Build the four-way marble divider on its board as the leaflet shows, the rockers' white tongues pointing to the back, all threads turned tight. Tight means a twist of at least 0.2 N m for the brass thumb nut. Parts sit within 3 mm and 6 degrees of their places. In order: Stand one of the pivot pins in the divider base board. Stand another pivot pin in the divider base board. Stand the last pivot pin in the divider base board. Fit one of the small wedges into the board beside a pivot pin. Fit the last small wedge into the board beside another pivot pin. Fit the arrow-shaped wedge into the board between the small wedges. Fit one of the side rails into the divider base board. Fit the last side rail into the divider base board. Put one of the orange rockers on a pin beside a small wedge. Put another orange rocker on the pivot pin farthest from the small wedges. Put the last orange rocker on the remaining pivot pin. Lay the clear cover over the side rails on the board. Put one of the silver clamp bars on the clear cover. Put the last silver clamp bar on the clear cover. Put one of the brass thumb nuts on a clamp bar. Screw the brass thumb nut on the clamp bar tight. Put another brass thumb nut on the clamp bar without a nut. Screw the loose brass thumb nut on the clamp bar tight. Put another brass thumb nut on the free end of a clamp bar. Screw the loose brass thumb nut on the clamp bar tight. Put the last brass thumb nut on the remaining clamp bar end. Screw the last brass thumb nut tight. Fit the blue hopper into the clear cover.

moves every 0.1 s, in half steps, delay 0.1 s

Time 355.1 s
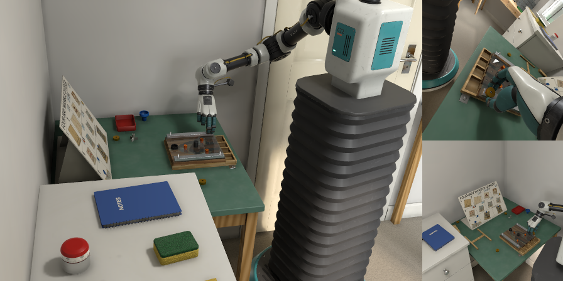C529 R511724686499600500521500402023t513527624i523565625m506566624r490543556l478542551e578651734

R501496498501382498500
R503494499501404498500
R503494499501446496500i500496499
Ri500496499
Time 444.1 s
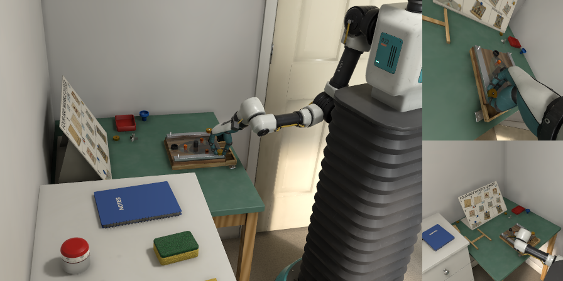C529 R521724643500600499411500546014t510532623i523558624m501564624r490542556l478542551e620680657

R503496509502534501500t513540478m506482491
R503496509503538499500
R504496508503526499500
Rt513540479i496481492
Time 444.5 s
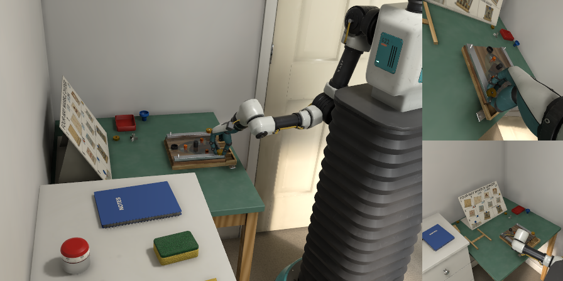C529 R521724643500600499421500561015t510532623i524560624m505564624r490543556l478542551e618680654

hold
R503496505
R503496505502504501500
R503496505500522500500t514540478i496480491
R503496505500540500500
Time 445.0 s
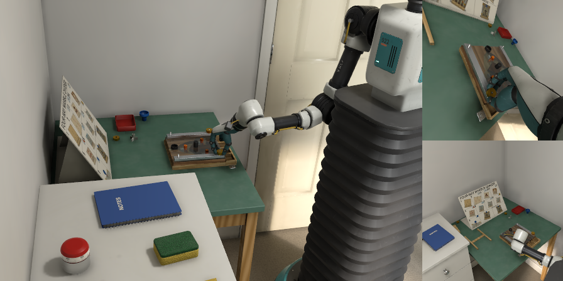C529 R521724643499600500423500564015t510532623i525560625m506564624r490543556l478542551e618679653

R503496505501534498500
R501496503503516499500t516540478m498479490
hold
Rt519540478
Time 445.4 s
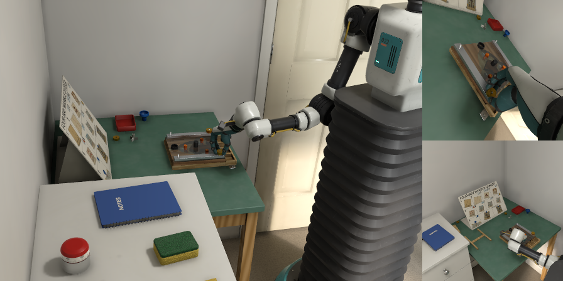C529 R521724643500600500435500576012t508533623i527557624m504563624r490543556l478542551e615679650

Ri493482491
Rt511522492i495490496m502489495
R503494505t499500500i500499500m501500500
Rt500498500i501502500m500502500
Rt501497500i501504500m499504500
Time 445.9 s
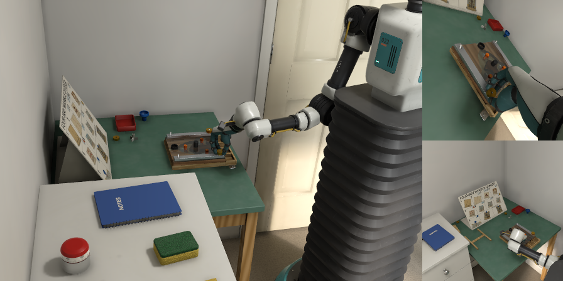C529 R521724643500600500435500576014t507532623i527558624m503563624r490543556l478542551e615679650

Rt503492500i501510500m500509500r500499502l500499501
Rt506492501i499511501m502507501r500498506l501497503
Rt506494501i496509501m503502501r500499504l500499504
Rt505499501i496503501m503499501r501497504l500499503
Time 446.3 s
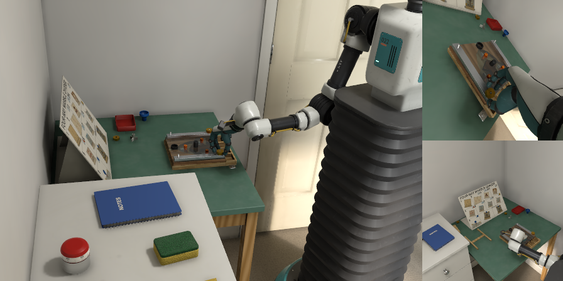C529 R521724644500600500435500576030t510524623i528567625m503571625r490542558l478541552e615679650

Rr500499505l501499505
R501496496
Rm501500500r500501503l501500504
R501496498r500500502
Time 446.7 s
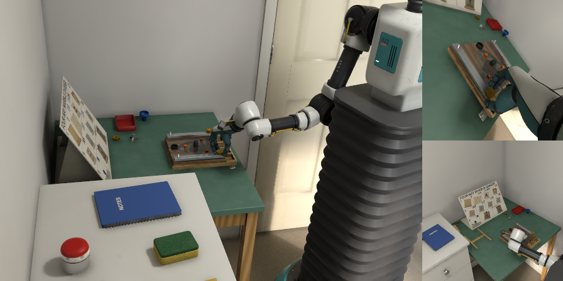C529 R521724644500600500435500576032t515523624i524570626m506570625r490540564l479539558e615679650

R501496498r500500501l500500501
hold
hold
R502466501
R503436509503496497500
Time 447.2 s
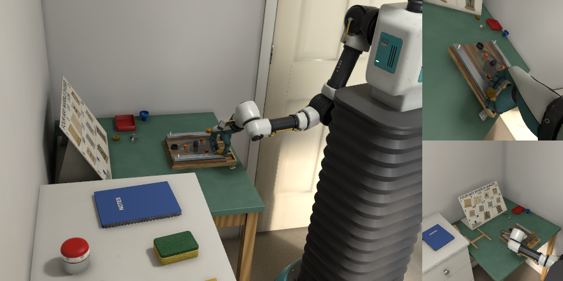C529 R521723644500600500435500576032t515523624i524570626m506570625r490540566l479539560e614679649

R507424542515478486500
R515436576530460474500
R521454604540450469500
R525466611543450470500
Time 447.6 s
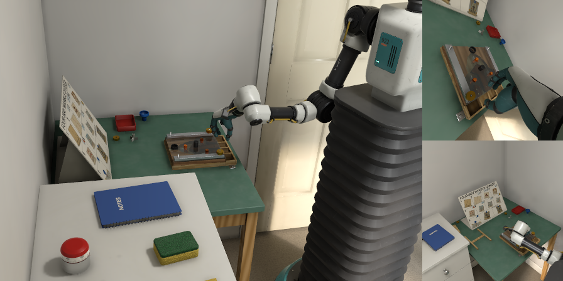C529 R523710655510598514423499564032t515523624i524570626m506570625r490540566l479539560e613678655

R526472614546450475500
R527472610549450480500
R529472610549450484500
R529476604548454488500
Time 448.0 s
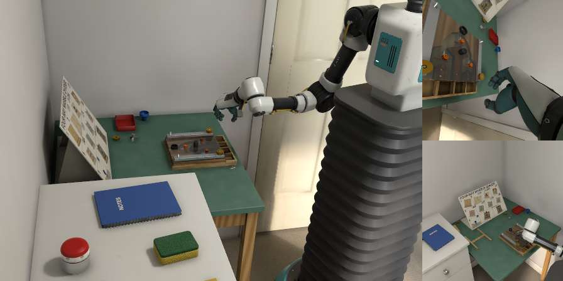C529 R528705679515586549405498532032t515523624i524570626m506570625r490540566l479539560e617677674

R525480590542460493500
R521484572533466496500
R512490540520480498500
R504494514
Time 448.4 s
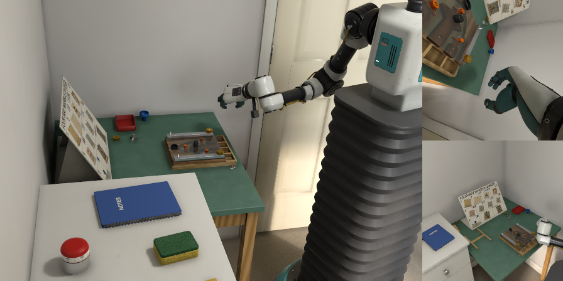C529 R533700697502569572400497506032t515523624i524570626m506570625r490540566l479539560e626670696

hold
hold
hold
hold
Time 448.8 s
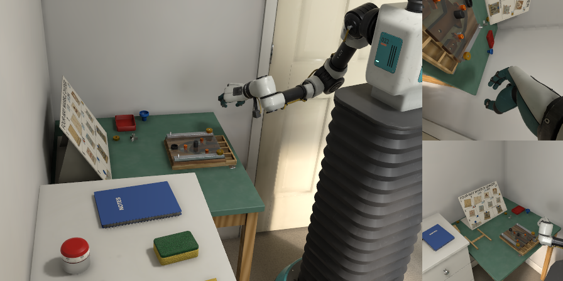C529 R533700698501568573400497504032t515523624i524570626m506570625r490540566l479539560e627668699

R500498500
R500498500
hold
hold
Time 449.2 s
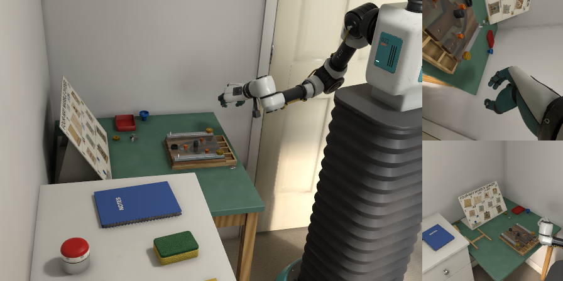C529 R533700698501568573400497505032t515523624i524570626m506570625r490540566l479539560e627668699

hold
Rt500496501i499505501m499496498
Rt500486502i497517502m499483486
Rt500474501i495527501m499476470
Rt500471498i493528497m500479457
Rt501479497i494518496
Rt500489497m501497483
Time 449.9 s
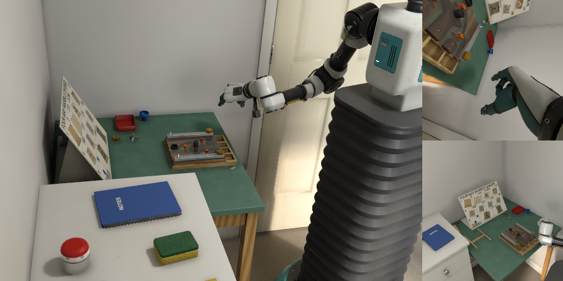C529 R533700698501568573400497505058t515498626i519598627m505545594r490540566l479539560e627668699

Rm501499494
Rm500501496
hold
B499498504
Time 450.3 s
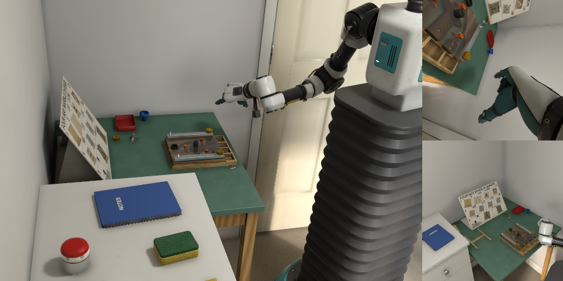C529 R533700698501568573400497505071t515488623i515606624m506543576r490540566l479539560e627668699

B499494512
B498490522
B497486531
B496482539
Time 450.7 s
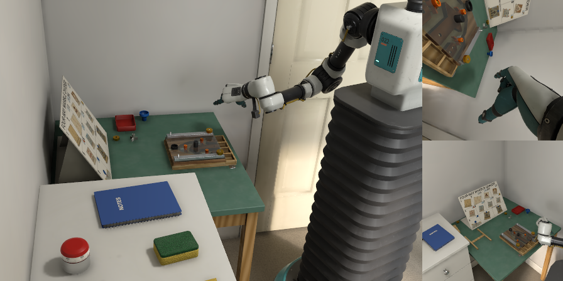C529 R530700696499568573400497501072t515488623i515606624m506544575r490540566l479539560e623668700

B495478546
B495474554
B494471561
B494468569
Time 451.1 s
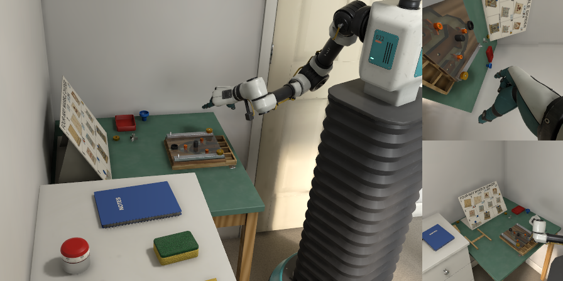C529 R518700688490568572401497488072t515488623i515606624m506544575r490540566l479539560e610668704

B494466574
B494463578
B493461581
B493460584
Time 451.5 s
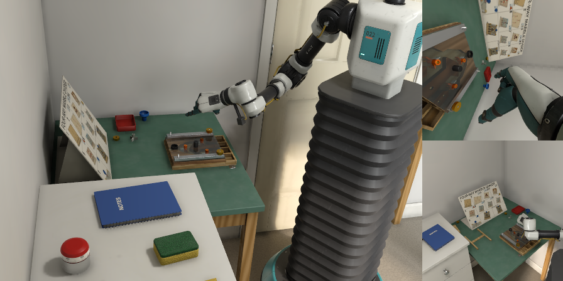C529 R501700671475568569405497468072t515488623i515606624m506544575r490540566l479539560e588668705

B493460586
B493460586
B493460585
B493460585
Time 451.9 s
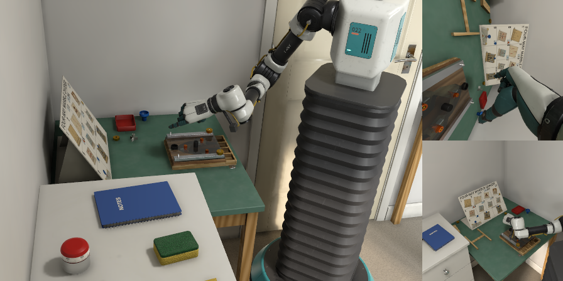C529 R487700647459568560416497446072t515488623i515606624m506544575r490540566l479539560e563668702

B494461583
B494463578
B494464575
B494467569
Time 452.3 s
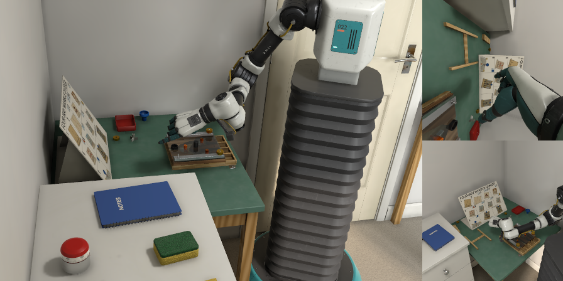C529 R478700621446568549431497428072t515488623i515606624m506544575r490540566l479539560e539668692

B494471563
B495474557
B495477549
B496480541
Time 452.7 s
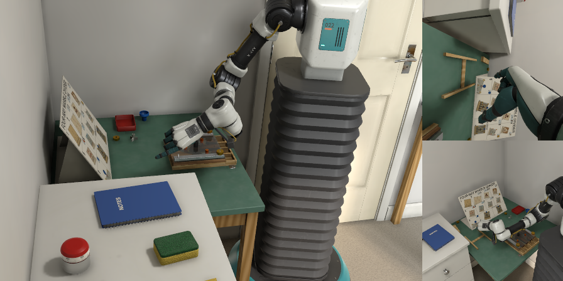C529 R476700600438568538446497416072t515488623i515606624m506544575r490540566l479539560e523668681

B497485532
R503498499 B498489524
B498493515
hold
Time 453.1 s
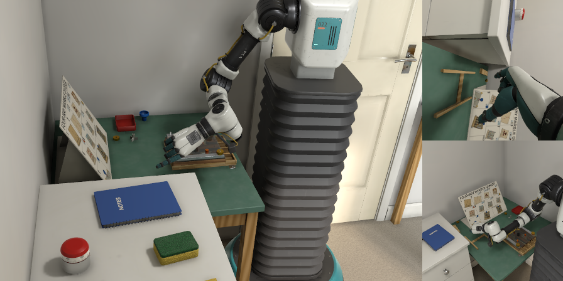C529 R477700588434568532454497411072t515488623i515606624m506544575r490540566l479539560e515668674

hold
R498496499t501502501i500499500 B500500500
R469490492t500517502i499489502
R435482485i499483501
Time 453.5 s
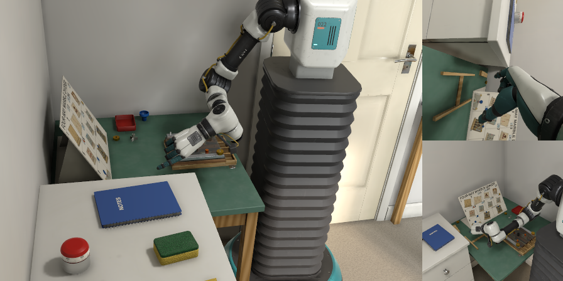C529 R477700587434568531455497411072t515488623i515605624m506544575r490540566l479539560e514668673

R411476482t500512501i500485501
R406474480i500488500
R404472479t500500498i500488500
R404470479t500501498i500488500
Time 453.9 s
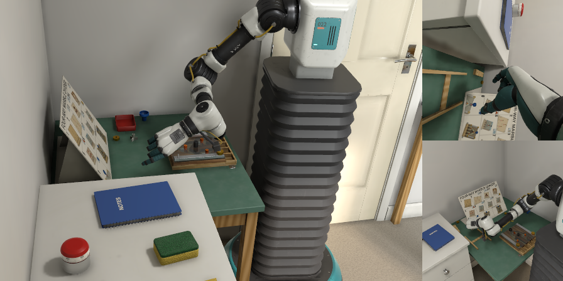C529 R461697584434568531455497411045t515505627i515587625m506544575r490540566l479539560e499656670

R404470479t500506499i500490500
R402470479t500510500i500495500
R404472479t500511500i500497500
R404470479t500511500i500498500
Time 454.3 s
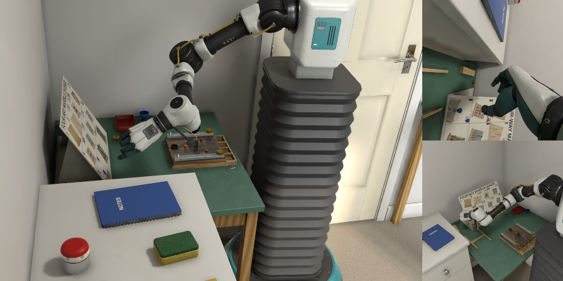C529 R441692580434568531455498411034t515509625i515574625m506543574r490540566l479539560e486641665

R404470479t500502499i500495499
R404470479t501515497i502481495m500500498r500500498l500500498
R404472479499500502500t500504499i500496499m501500500r500501500l501500500
R406472480t501517497i502487497m500500498r500500498l500500499
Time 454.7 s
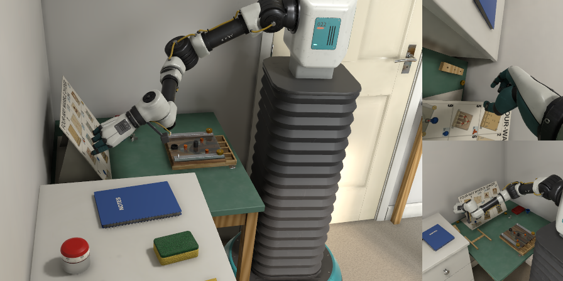C529 R421687576434568531455498411020t515520624i516567624m506543574r490540565l479539559e484636659

R409474481t500496502i499511503m500500501r500500501l500500501
R413474482
R429480485t499492502
R451484488
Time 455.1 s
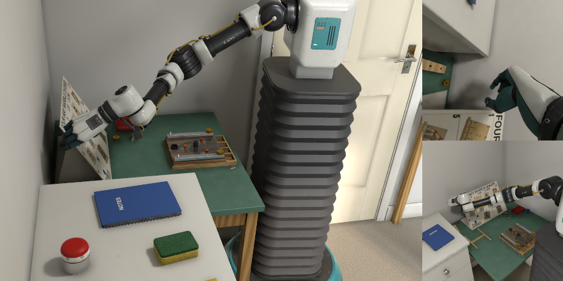C529 R402682572434568532454497411017t516525624i516569625m506543574r490540565l478539559e487640646

R477490493
hold
hold
hold
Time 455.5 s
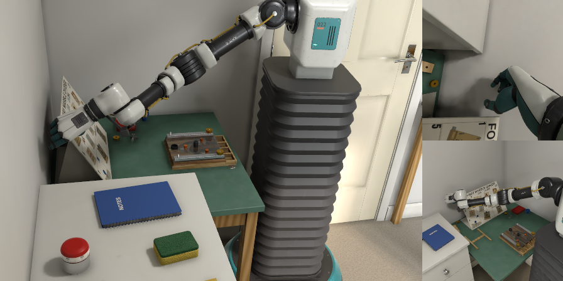C529 R395680570434568531455497411021t515522625i515572626m506543574r490540566l478539559e490640637

hold
hold
R505496504
R507494504
hold
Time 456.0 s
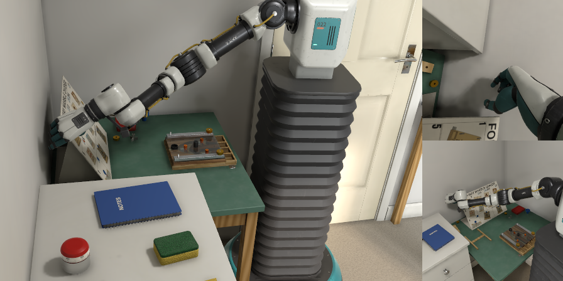C529 R395680570434568531455497411021t515522625i515572626m506543574r490540566l478539559e490640637

hold
hold
R503496503
R503500503
R503510503e503514490
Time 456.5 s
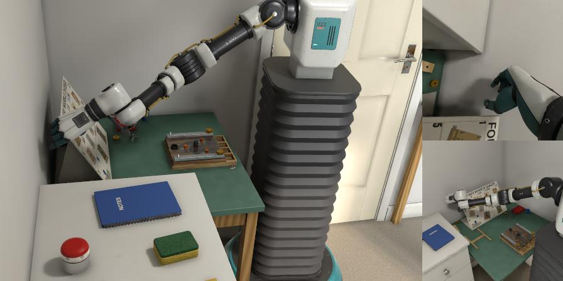C529 R395680570434568531455497411021t515522625i515572626m506543574r490540566l478539559e490640638

R505522504e502528492
R505538504e503542490
R503544503e504546487
R504544501e504546487
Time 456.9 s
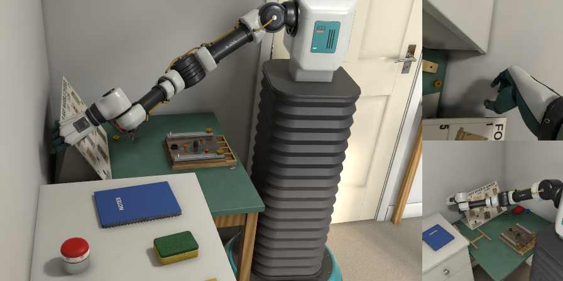C529 R395685571434568531455497411021t515522625i515572626m506543574r490540566l478539559e490644638

R504540501e503544490
R504532501500500500500e500540494
R503532503e500542494
R504536501e500542494
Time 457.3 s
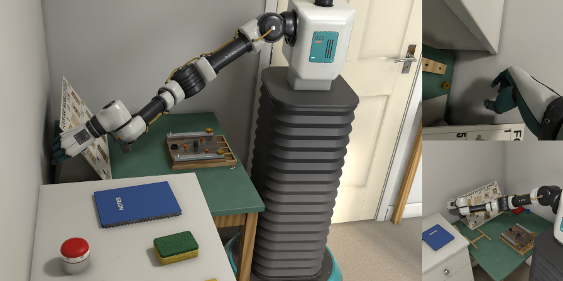C529 R395695570434568531455497411021t515522625i515572626m506543574r490540566l478539559e490653637

R503538503e499544496
R503540503e499544496
R503536503e499542497
R505536504e499542497
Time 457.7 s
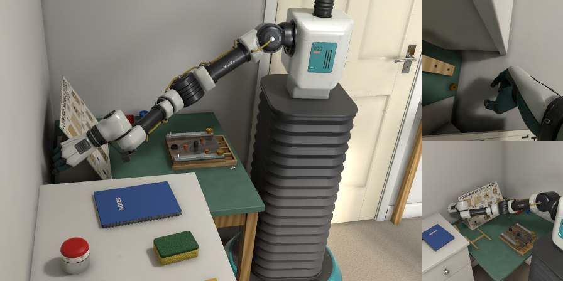C529 R395703570434568532455497411021t515522625i515572626m506543574r490540566l478539559e490661638

R503532503e497540497
R503534503e497540497
R504536501502500501500e497542495
R504540501e497544497
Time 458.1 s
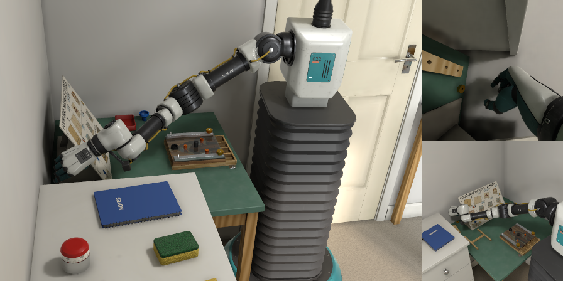C529 R395711571434568532455497411021t515522625i515572626m506543574r490540566l478539559e489669639

R504542501500500500500e496546499
R503544503e496544501
R503538503e496540501
R503536503e496538501
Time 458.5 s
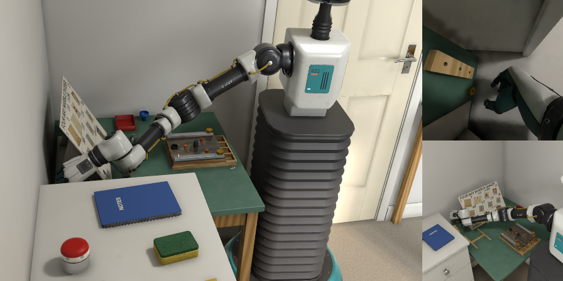C529 R395721570434568532455498411021t515522625i515572626m506543574r490540566l478539559e487678639

R503532503e492534504
R503524503e487528508
R503512503e490518505
hold
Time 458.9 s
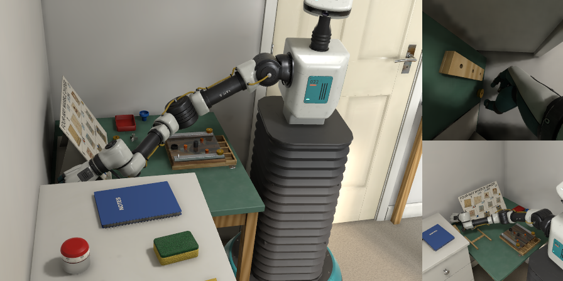C529 R395728570434568532455498411021t515522625i515572626m506543574r490540566l478539559e485684641

hold
hold
hold
hold
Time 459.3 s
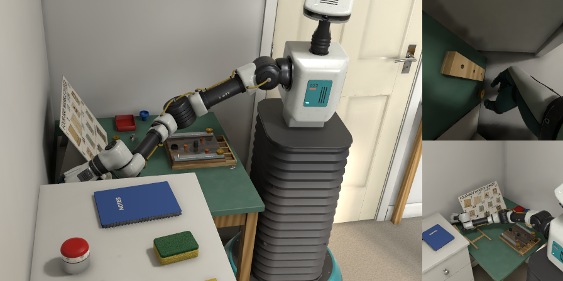C529 R395728570434568532455498411021t515522625i515572626m506543574r490540566l478539559e484684642

R489510509498500499500
R478524516
R482534515
R496532507
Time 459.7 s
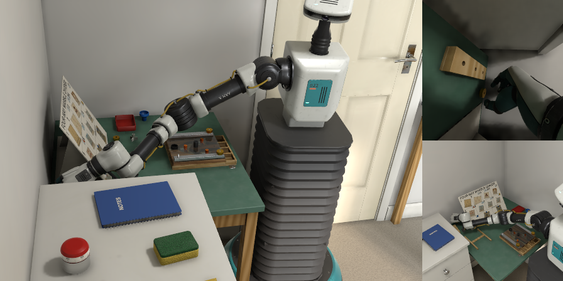C529 R393731572434569531455497411021t515522625i515572626m506543574r490540566l478539559e485686640

R503518503
hold
hold
hold
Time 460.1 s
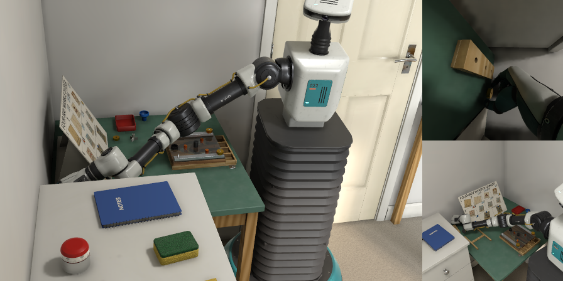C529 R392735572434568531455497411021t515522625i515572626m506543574r490540566l478539559e488689637

hold
R503496505
R501496504
hold
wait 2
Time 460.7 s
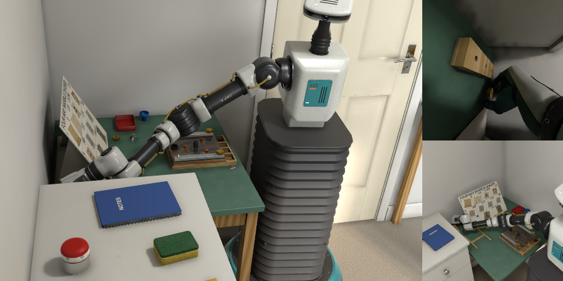C529 R391736572434568531455497411021t515522625i515572626m506543574r490540566l478539559e488689637

R505494504t500507500i500494500
R508494502
Rt500506500i500494500
Rt500505500i500494500
Rt500505500i500498500
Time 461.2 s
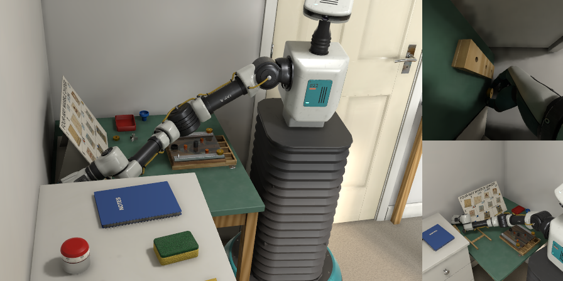C529 R392735572434568531455497411013t515528625i515567626m506543574r490540566l478539559e488689638

Rt500504499i500495499
Rt501508497i501491497m500500497r500500498l501501498
Ri501489497r500500497
Rt501510497i502489497m500500497l501500497
